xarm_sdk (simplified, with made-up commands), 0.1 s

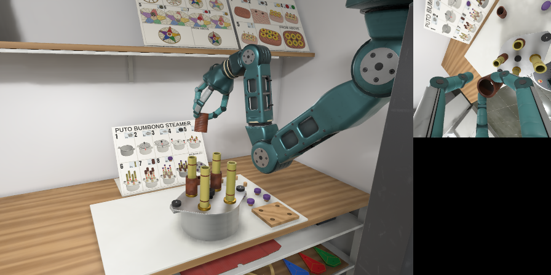R 446 332 402, 20 46 -87, -75 -50 -44, 40, tips 0 -28 152, 24 14 152, -25 15 153. Base. Camera -419 351 573, 96 -4 -28, -4 -100 2
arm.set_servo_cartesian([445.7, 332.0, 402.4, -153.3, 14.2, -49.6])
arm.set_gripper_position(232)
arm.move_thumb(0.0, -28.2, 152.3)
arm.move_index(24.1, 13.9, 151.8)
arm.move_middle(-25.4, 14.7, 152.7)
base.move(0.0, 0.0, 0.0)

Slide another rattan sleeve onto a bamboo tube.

arm.set_servo_cartesian([444.1, 321.2, 381.3, -153.4, 11.2, -59.1])
arm.set_gripper_position(149)
arm.move_thumb(0.0, -28.9, 153.0)
arm.move_index(6.7, 4.3, 143.4)
arm.move_middle(-8.1, 4.5, 145.4)
